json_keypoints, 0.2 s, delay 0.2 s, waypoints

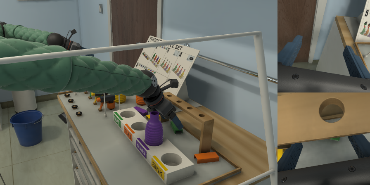R 970 -172 51, 54 23 -81, 40 -92 0, 86. L 649 503 152, 91 11 -41, 12 -99 0, 78. Base. Camera 751 -970 498, 11 92 -38, 99 -12 0
{"right": {"points": [905.5, -199.9, 148.0, 948.6, -123.6, 50.5, 991.1, -220.3, 50.9]}, "left": {"points": [540.4, 489.8, 200.4, 655.1, 454.2, 151.7, 643.4, 551.5, 151.7]}, "base": [0.0, 0.0, 0.000]}

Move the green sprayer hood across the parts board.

{"right": {"points": [922.7, -191.9, 124.2, 965.7, -115.7, 26.5, 1008.2, -212.3, 26.9]}, "left": {"points": [540.4, 490.0, 200.6, 655.1, 454.2, 151.9, 643.5, 551.5, 151.5]}}
